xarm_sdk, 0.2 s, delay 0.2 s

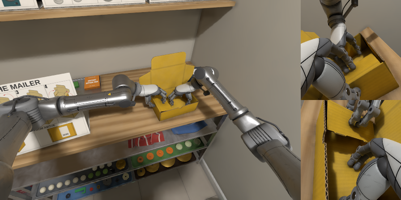R 702 -112 17, 1 1 -100, 10 99 1, 66, tips 12 8 133, 26 90 135, 7 90 134, -11 44 69. L 642 13 69, 15 -30 -94, -41 85 -34, 39, tips 14 -24 133, 25 -78 135, 7 -80 133, -11 -43 69. Base. Head 5 44. Camera 132 9 587, 71 6 -70, 9 -100 0
right.set_servo_cartesian([702.0, -112.2, 17.5, 179.5, 0.5, 174.2])
right.set_gripper_position(544)
right.move_thumb(11.6, 7.5, 133.1)
right.move_index(25.6, 90.1, 134.7)
right.move_middle(6.8, 89.9, 134.5)
right.move_ring(-10.5, 44.0, 69.3)
left.set_servo_cartesian([642.4, 13.4, 69.3, -160.3, 0.0, -154.0])
left.set_gripper_position(321)
left.move_thumb(14.2, -23.6, 133.0)
left.move_index(25.1, -78.4, 134.6)
left.move_middle(6.6, -79.5, 133.4)
left.move_ring(-10.6, -43.5, 69.0)
base.move(0.0, 0.0, 0.0)
head.move(5.1, 44.1)

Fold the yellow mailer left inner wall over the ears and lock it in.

right.set_servo_cartesian([700.8, -113.2, -0.1, 179.8, -0.1, 174.3])
right.set_gripper_position(525)
right.move_thumb(11.6, 11.0, 133.6)
right.move_index(25.6, 90.1, 135.7)
right.move_middle(6.9, 90.5, 135.5)
right.move_ring(-10.5, 44.0, 69.4)
left.set_servo_cartesian([642.9, 15.3, 55.7, -168.3, -0.1, -154.3])
left.set_gripper_position(0)
left.move_thumb(15.8, -51.7, 125.9)
left.move_index(23.9, -65.3, 132.5)
left.move_middle(6.7, -68.0, 131.9)
left.move_ring(-10.6, -43.5, 64.2)
base.move(0.0, 0.1, 0.0)
